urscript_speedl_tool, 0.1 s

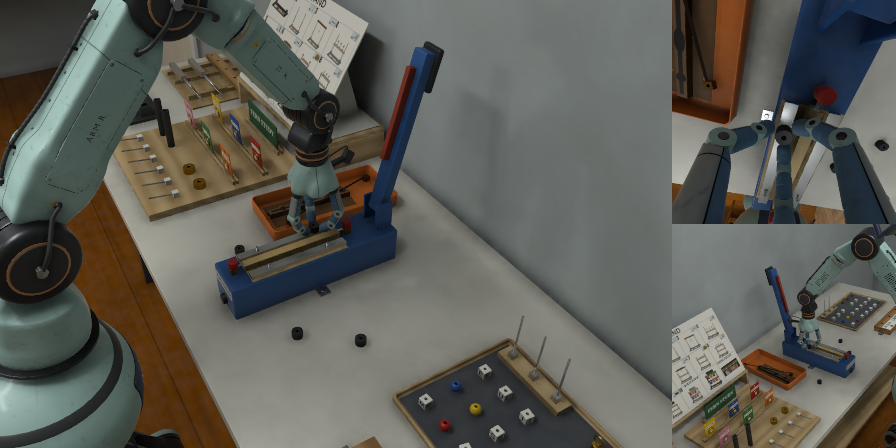R -41 763 965, 0 100 1, 25 1 -97, 24, tips 0 -20 147, 17 9 146, -18 10 146. Base. Camera 863, 0 62 78, 100 0 0

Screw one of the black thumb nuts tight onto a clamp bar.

speedl(in_tool([-0.012, 0.024, -0.091, 0.00, 0.00, 0.00]), a=5)
rq_move(207)
set_thumb([0.000, -0.014, 0.004])
set_index([0.010, 0.001, 0.001])
set_middle([-0.012, 0.006, 0.001])
set_base([0.000, 0.000, 0.00])
